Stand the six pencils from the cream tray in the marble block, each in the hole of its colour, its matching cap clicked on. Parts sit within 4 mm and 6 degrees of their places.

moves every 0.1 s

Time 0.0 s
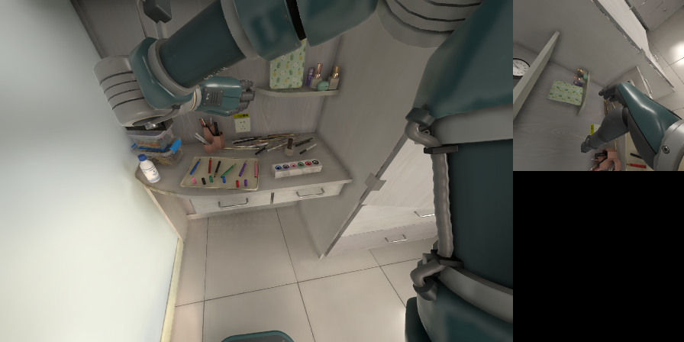C543 R481527358491510599595530505096t515488623i521606624m504606625r487607622l472604602e530487285 E495543

R499500499
Rm500498500
Ri498500500m500481499r500489501l500498501
Ri496500500m500456485r500458494l502476507
Ri495500500m502444462r502436467l506446496
Rm502458456r503448447l507438468
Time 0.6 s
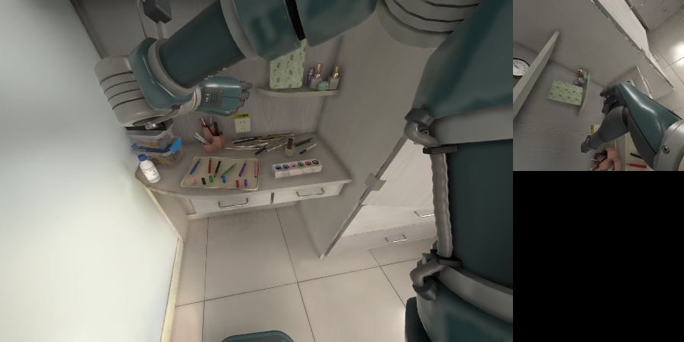C543 R481527358491510599595530505081t515488623i518606624m504562610r488564615l474578609e530487286 E495543

Ri498500500m502481468r502475456l504461454
Rl502488462
Rm500499493
Rm500500495r500501495l501501494
R499501498499499500500r500500498l500500498
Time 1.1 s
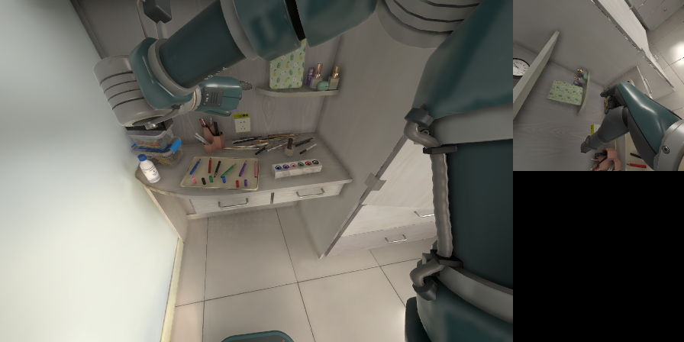C543 R481527358491510599595530505072t515488623i516605624m506544575r490540568l479539560e530487286 E495543

R499503498498498501500r500500498
R498507499495497502500r500500498
R497513499491495503500r500500498
R495520498486492504500r500501499
R494525497482490506500r500501499
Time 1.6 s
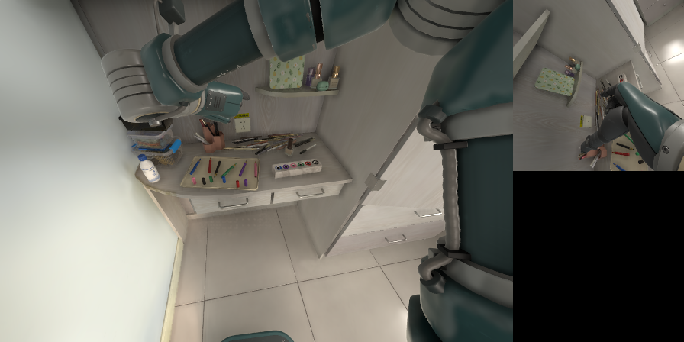C543 R479535358481525595593536509072t515488623i516605624m506544574r490540567l478539560e535489288 E495543

R493529495479488508500
R492532493477487510500
R490534490476486512500
R490533488476486513500
R489531486477486514500
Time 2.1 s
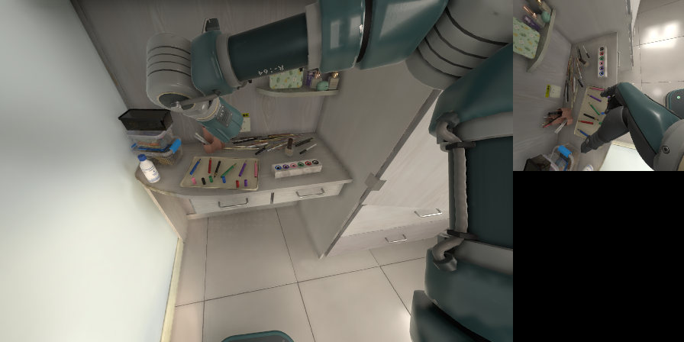C543 R474552353453553571581558510072t515488623i516605624m506544574r490540566l478539560e550497296 E495543

R489529484477487515500
R489528482477487516500e528528514
R489526481477488517500
R489523480478489518500
R489520479478490519500
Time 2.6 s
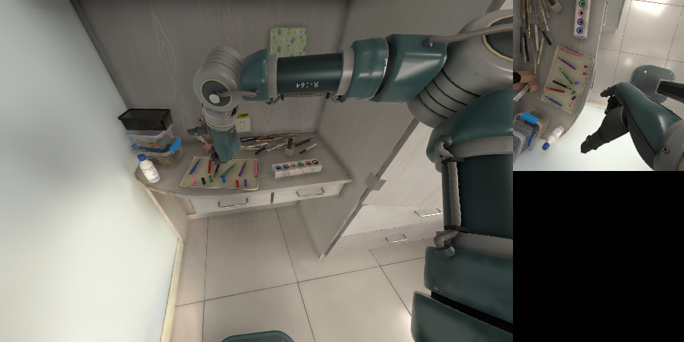C544 R467566342425556535559581497072t515488623i516605624m506544574r490540566l478539560e564512304 E495543

R489518479479492520500
R490516479479493520500
R490514479480494521500
R491511480480495522500
R492508482480497523500
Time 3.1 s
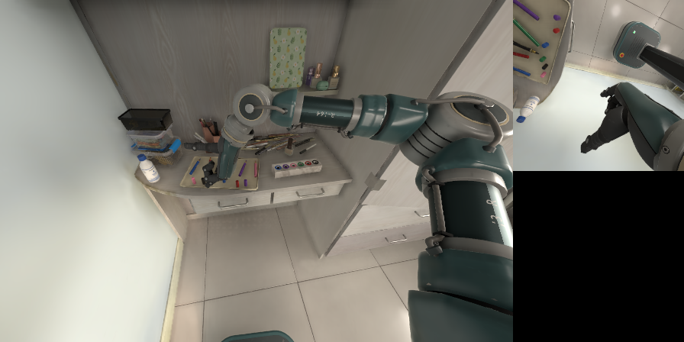C544 R462572332407534511530591472072t515488623i516605624m506544574r490540566l478539560e576533308 E495543

R493506483481499524500
R494505484481501524500
R495504486482503524500
R497503489482505524500
R498503491482507523500
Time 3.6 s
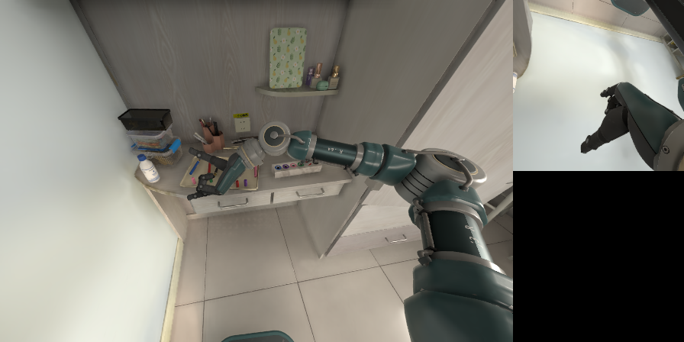C544 R459572325401495509491581442072t515488623i516605624m506544574r490540566l478539560e585557305 E495543

R499502494482509523500
R500502496483511522500
R503503498484514521500
R505504500484516520500
R507506502484517519500
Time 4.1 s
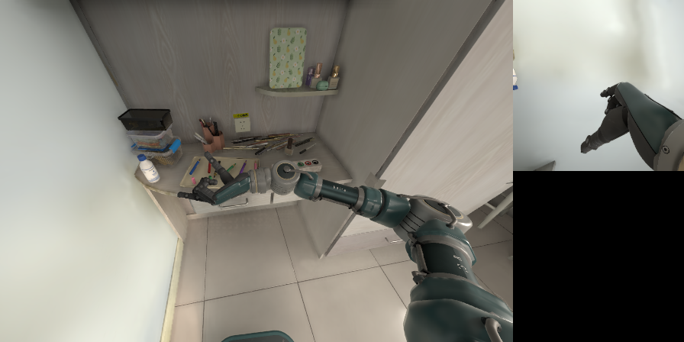C544 R461572325414465537450549428072t515488623i516605624m506544574r490540566l478539560e591581296 E495543

R507507504484518518500
R509509505484520516500
R511511505484522514500
R514514505484523512500
R515516506484524510500
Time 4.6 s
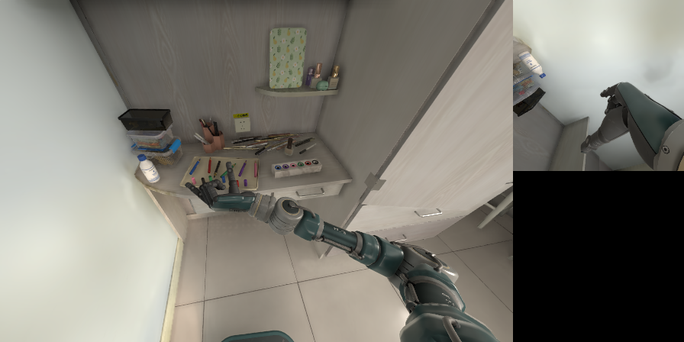C543 R469577330445461574417511445072t515488623i516605624m506544574r490540566l478539560e590605279 E495543

R516518506484524507500
R516519505485524505500
R516520503486522503500e484528468
R515519501488520502500e485523473
R513515500490517500500e488516481
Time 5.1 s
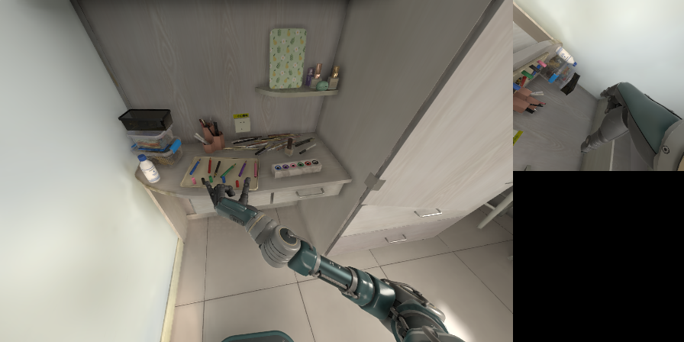C543 R480589334486483598401493485072t515488623i516605624m506544574r490540566l478539560e584621263 E495543

R510512500492513500500
R507509499494509499500
R504506499496506499500
R502503499498504500500
hold
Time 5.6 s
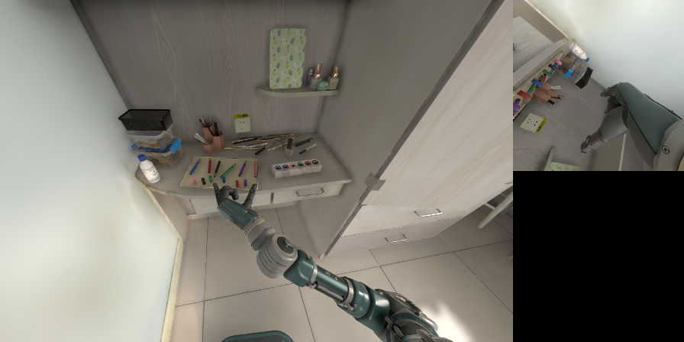C543 R484593334499491600400492498072t515488623i516605624m506544574r490540566l478539560e580625258 E495543

R499500499500500500500
hold
hold
R499497499
R499491499e501491501
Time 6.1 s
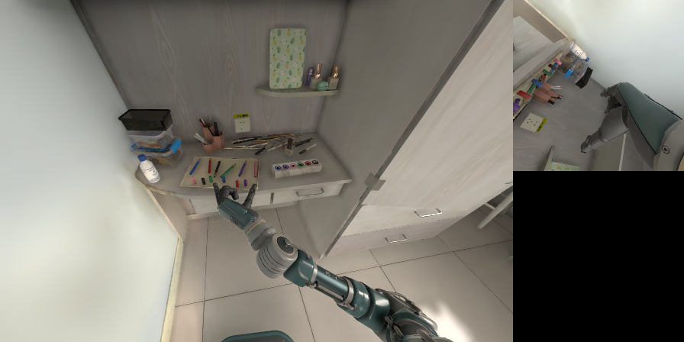C543 R484593334499491600400493498072t515488623i516605624m506544574r490540566l478539560e580625259 E495543

R499483499e501483500
R499476499e501477501
R499473498e501476503
R499474499e501477503
R499477499e500478501
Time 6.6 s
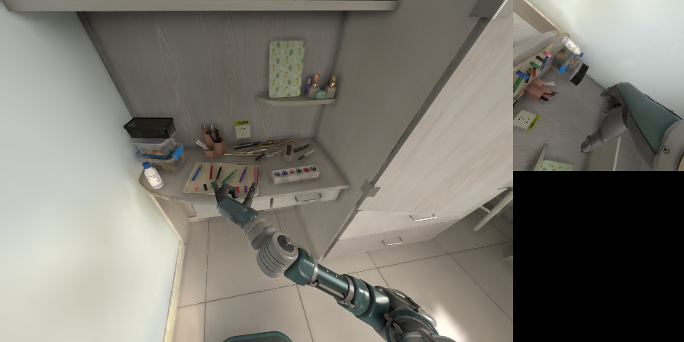C543 R484591334499491600400493498072t515488623i516605624m506544574r490540566l478539560e580625260 E495543

R499478499e500479500
R499479499e501479499
R499479499e501479499
R499480499e501479499
R499483499e501480496
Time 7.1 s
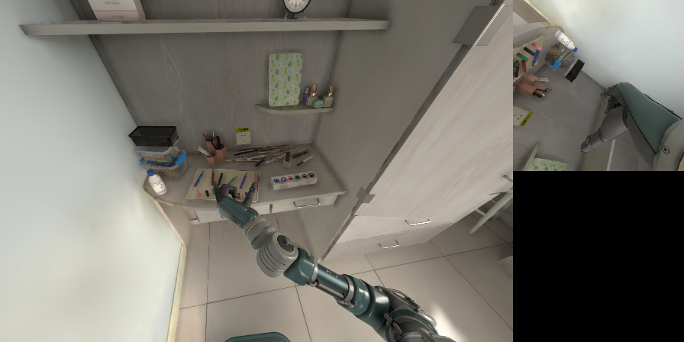C543 R484591334499491600400492498072t515488623i516605624m506544574r490540566l478539560e580624260 E495543

R499491499e501486494
hold
hold
hold
hold
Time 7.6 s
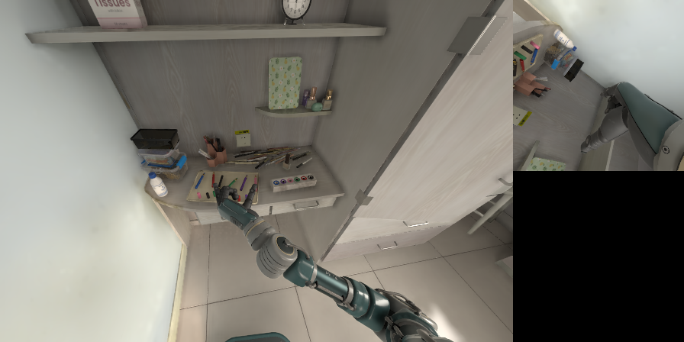C543 R484593334499491600400493498072t515488623i516605624m506544574r490540566l478539560e580625259 E495543

hold
B502500504
B507501515
B513501529
B519502543
B524503554
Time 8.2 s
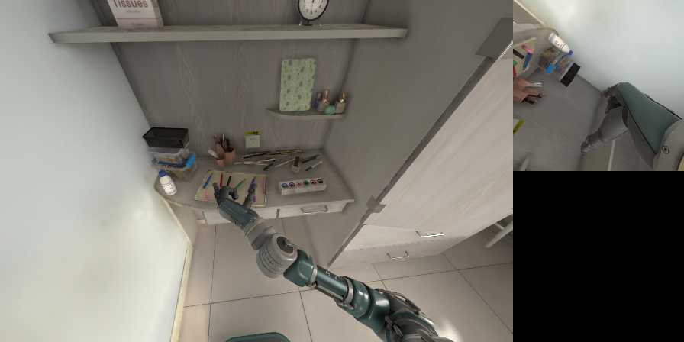C543 R484593334499491600400493498072t515488623i516605624m506544574r490540566l478539560e580625259 E495543

B529504564
B532505571
B534505576
B535505578
B535505578
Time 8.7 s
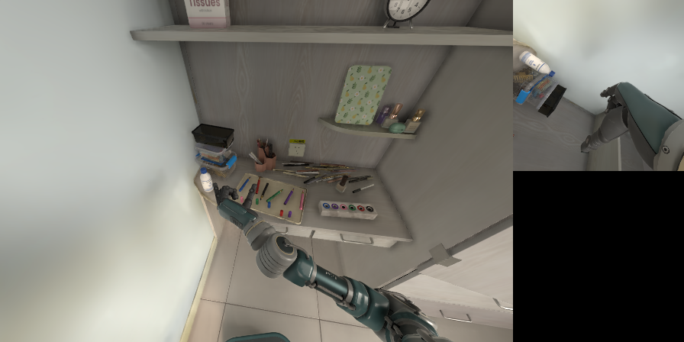C543 R484593334499491600400493498072t515488623i516605624m506544574r490540566l478539560e580625259 E495543

B533505575
B531505570
B528504562
B523504552
B518503541
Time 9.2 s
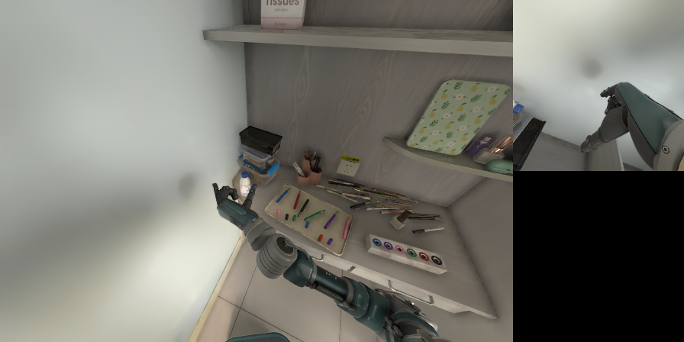C544 R484593334499491600400493498072t515488623i516605624m506544574r490540566l478539560e580625258 E495543

B512501528
B506500514
hold
hold
hold
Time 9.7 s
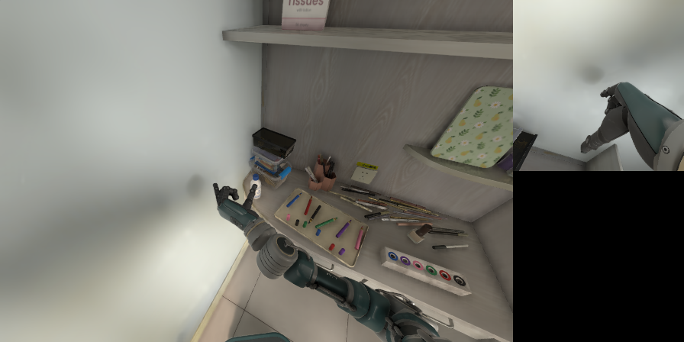C543 R484593334499491600400492498072t515488623i516605624m506544574r490540566l478539560e580625258 E495543

hold
hold
E489501
E464503
E429506
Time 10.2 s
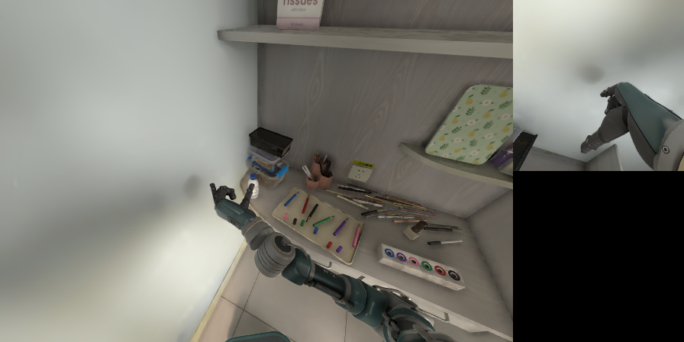C544 R482593334497491600400493496072t515488623i516605624m506544574r490540566l478539560e579625260 E494543

E397509
E375510
E369511
E380510
E407508
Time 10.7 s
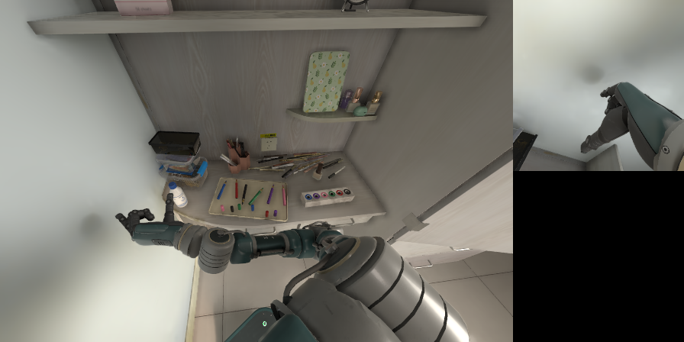C546 R429592309445491583417493444072t515488623i516605624m506544574r490540566l478539560e551624298 E462546

E443505
hold
hold
hold
hold
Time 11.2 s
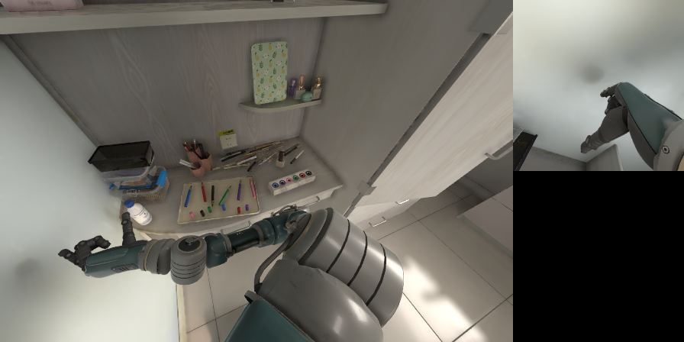C548 R411592289425491566434493425072t515488623i516605624m506544574r490540566l478539560e531623309 E447547

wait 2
R501501501500502499500t500503501i500497501
R501502503499504498500t500509501i499492501
R502504508498507496500t500511501i500489501
R502506513496510494500t500512500i500488500
R502509519494515492500t500511500i500487500
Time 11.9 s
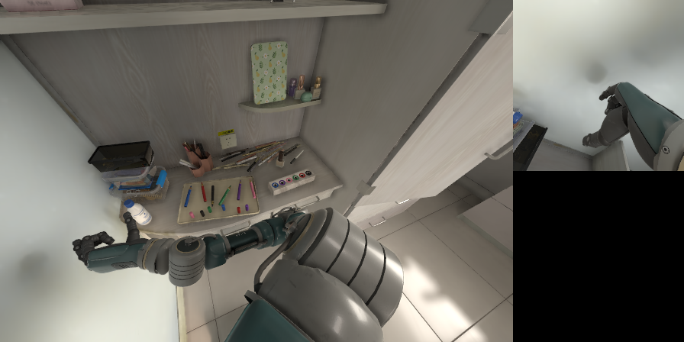C548 R411593292430496571429494430057t515497624i515595625m506544574r490540566l478539560e530624308 E447547

R503511523493518491500t500512500i500487500
R503513528490521489500t500514500i500486500
R503514532487523489500t500513500i500487500
R503514533484523489500t500511500i500488500
R504514534482522489500t500509500i500490500
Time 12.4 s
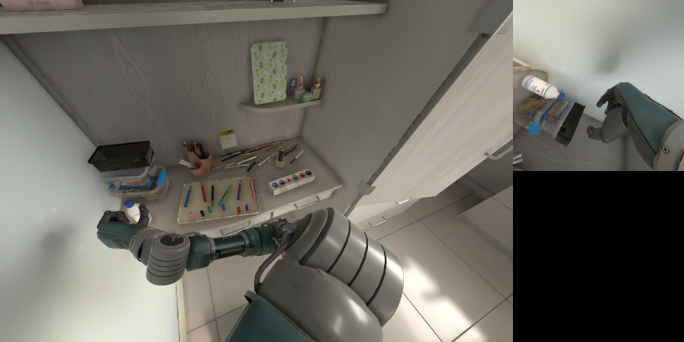C548 R414602309464524590407499463026t515518624i515573625m506544574r490540566l478539560e519629300 E447547

R504514535480520490500t500508500i500496500
R504514535479519491500t500501500i499500500
R504513536477518492500t500506499i500492499m500500499r500500499l501500499
R504513536475516493500t500501500i500498500m500500501r500499500l501500500
R504513536474513494500t500505499i500496499m501500500r501500500e478490510
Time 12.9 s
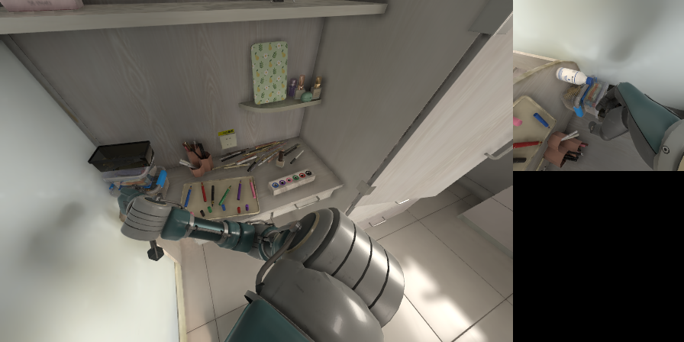C548 R418610326497558581400505492015t515525624i515566625m506543574r490540566l479539559e504628297 E447547

R505513537473511496500t501514497i502488497m500500498r500500498l500500498e485486520
R506512538472509497500t500501500i500499500m500501500r500501500l499500500e489485521
R507513538471507498500t501506499i501494499m500500499r500500499l500500499
R507513537471505500500t499493502i498508502m500500502r500500501l500500501
R506514537471503502500i499506501r500500501
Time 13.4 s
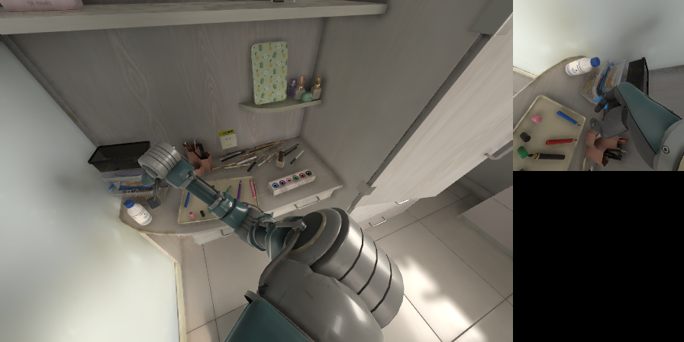C548 R421620346513592537401512505005t516532623i516560624m507544573r490540565l478539559e498622305 E447547

R507514536472501503500
R507514534473499504500
R507512529476498505500
R505510525480498506500
R504508519484498505500
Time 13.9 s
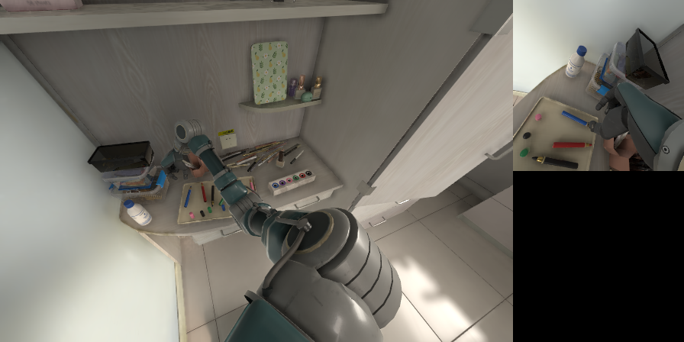C548 R424627360506600495400506499014t515527625i515567625m506544575r490540566l478539559e494614314 E447547

R504506515488498504500
R503503509492498503500
R502502505496499502500
R501500502
R500500500500500500500
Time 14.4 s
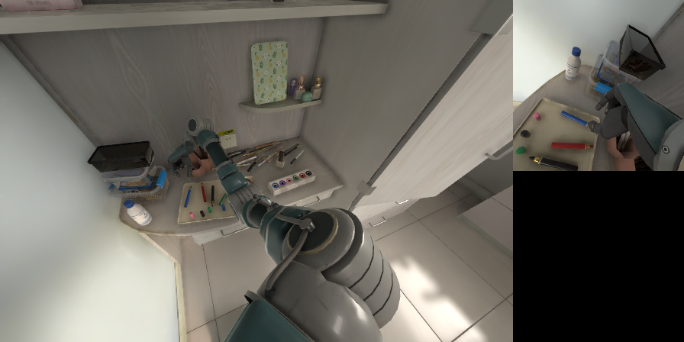C548 R425630365501597478400500496014t515527625i515567625m506544575r490540566l478539559e493609318 E447547

hold
hold
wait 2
R501499498
R502499497
hold
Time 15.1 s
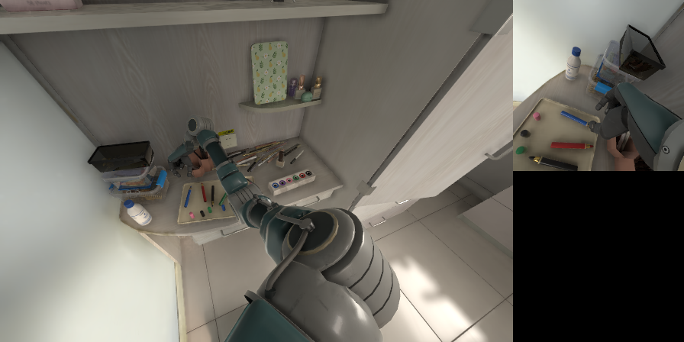C548 R425630365501597478400500496014t515527625i515567625m506544575r490540566l478539559e493610318 E447547

hold
hold
R498503497
R496508496
R496517496
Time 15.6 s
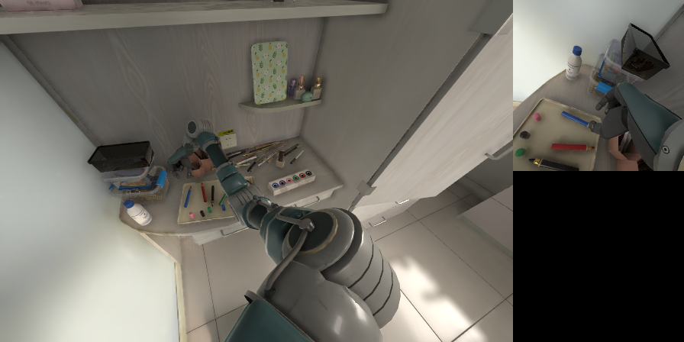C548 R424632364501597478400500496014t515527625i515567625m506544575r490540566l478539559e493610317 E447547

R498524497
R500529498
R500531499
R500529499
R500523499
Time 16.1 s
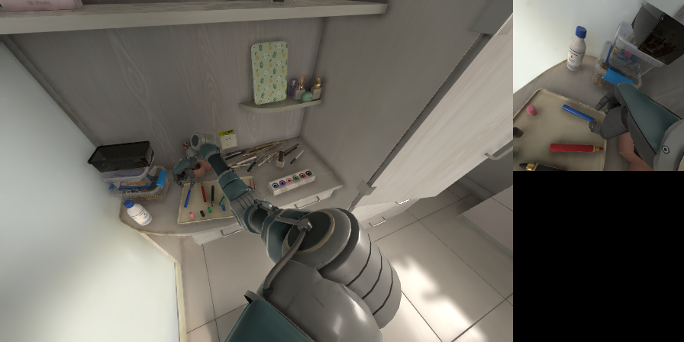C548 R424646364501597478400500496014t515527625i515567625m506544575r490540566l478539559e494613315 E447547

R501515498
R501509498
R500504498
hold
R500499499
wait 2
R500500499
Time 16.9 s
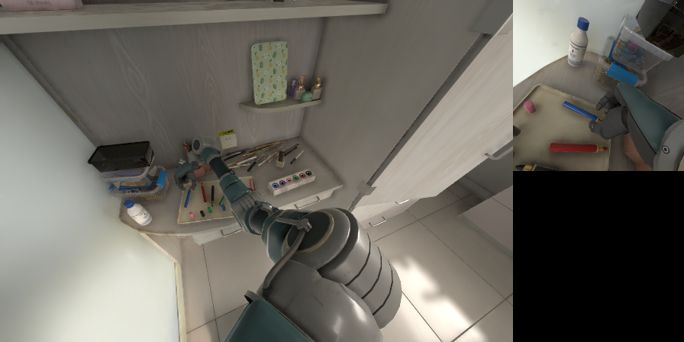C548 R424651364501597478400500496014t515527625i515567625m506544575r490540566l478539559e495614314 E447547

R499501500
R499503500
R500504499
R500505498
R500505498
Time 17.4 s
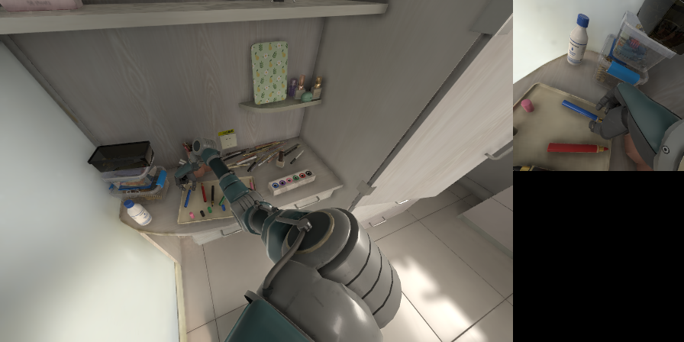C548 R424653365501597478400500496014t515527625i515567625m506544575r490540566l478539559e495614314 E447547

R500505499
R501506499
R501505499
R501505499
R500505499
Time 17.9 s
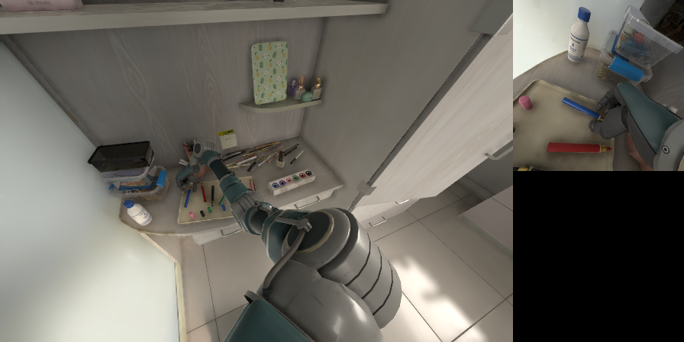C548 R424656365501597478400500496014t515527625i515567625m506544575r490540566l478539559e495614314 E447547

R500505498
R500505498
R501499498
hold
hold
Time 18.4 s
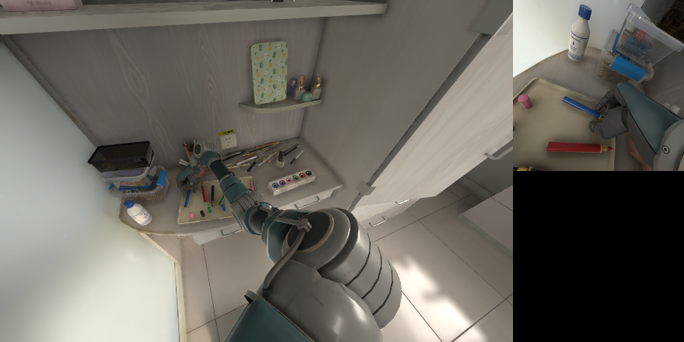C548 R424657365501598478400500496014t515527624i515567625m506544575r490540566l478539559e495614314 E447547

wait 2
R500499499
R500500499t501506500i500497500
Rt500506500i500496500
R500501498i500496500
Rt500506499i500496500
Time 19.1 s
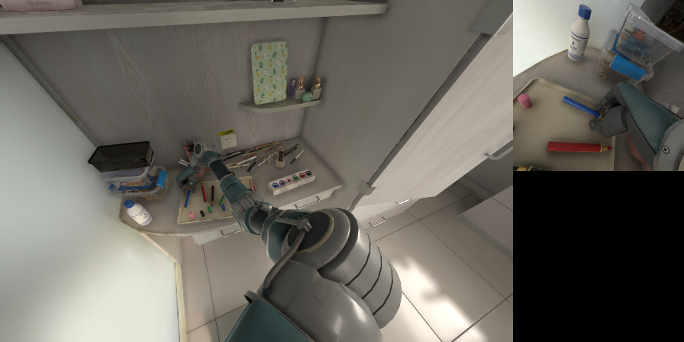C548 R424657365501598478400500496009t515530625i515564625m506544575r490540566l478539559e495614314 E447547

Rt500507499i500496500
Ri500496500
Ri501495500
R500501498t500505500i501495500
Rt499506500i500497500
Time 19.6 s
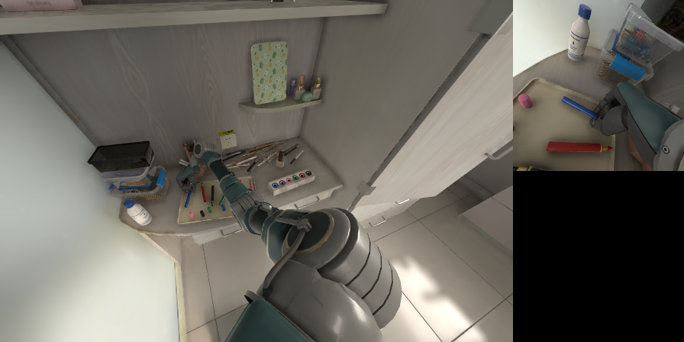C548 R424657365501598478400500496003t516533625i516558626m506544575r490540566l478539559e495614314 E447547

R500499498t500505499i500497499m500500499
R500494498t500509496i501493497m500500497r500500498l501500498
R500485498t501511496i502489496r500500497
R501472499t501509497i502491497m500500497l501501497
R504463499501499500500t501508498i501492498m500500497r500500497
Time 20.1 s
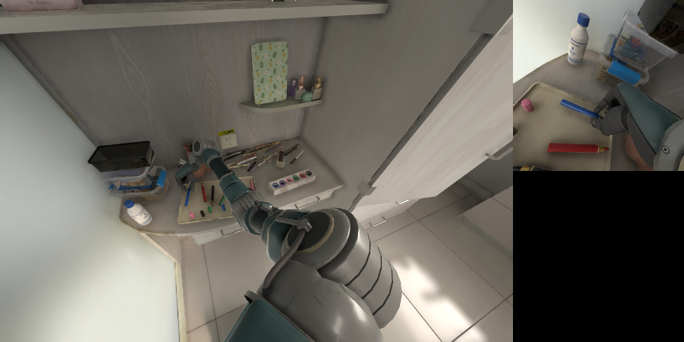C548 R424651365501597478400500496000t515535624i516557625m506544572r490540563l479539557e495614314 E447547

R511460498503497501500m500500497r500500497l500500498
R520463497507497501500m500500497l500500498
R532469497512497501500t501509497m500500497r500500497l500500498
R542475497517496501500t502510497i502491497m500500497l500501498
R552482497521496502500t502511497i502490496m500500497r500501497l500501498
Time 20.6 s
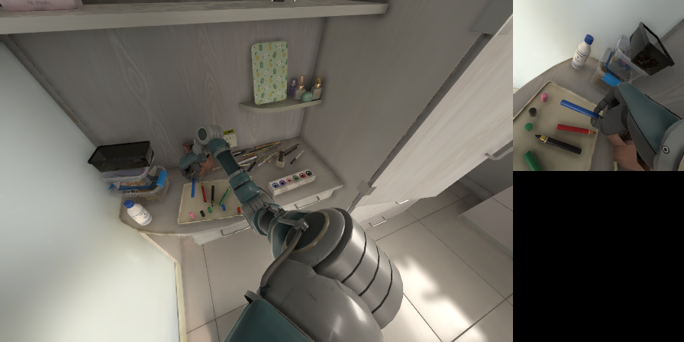C548 R437634365500600495400500491000t515535624i516557626m507544567r490540559l479540554e505618314 E447547

R558487496524497503500i502489496m500500497l500501498e552522481
R561490496525498503500m500500497r500501498l500501498e555521475
R561490496525498503500m500501498e557517471
R561491497525499503500m500501498r499501499l500501499e557513467
R561491497526499504500e555511460
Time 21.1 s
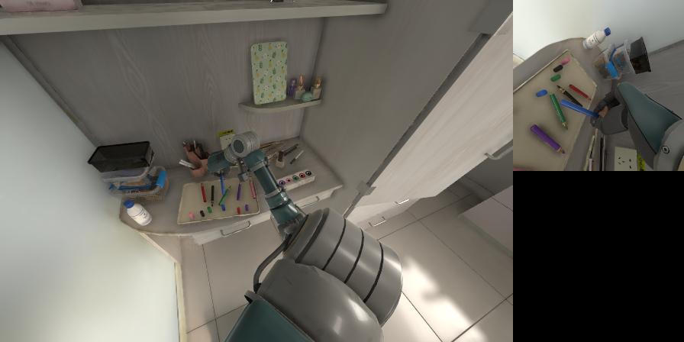C548 R467628365494592539401499487001t515535624i516557626m507545563r490542557l478542551e534628300 E447547

R561491497526499504500e550508453
R561491497525499504500r500501499e545505447
R561492498525500504500e538502443
R559494498526500504500e531499440
R556495498526500504500e525496441
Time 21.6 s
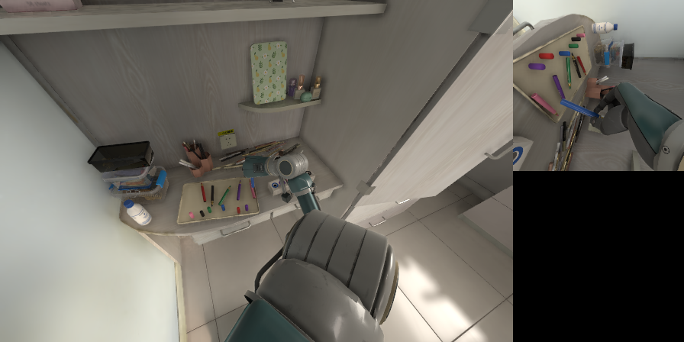C548 R495623366488568572401498485001t516535624i516557626m507545563r490543556l478542551e555630272 E447547

R551498499525500503500e528488445
R543506500523500503500e531481452
R534513500520501503500e527480461
R524516500517501503500e517486472
R514514500513501502500e506493482
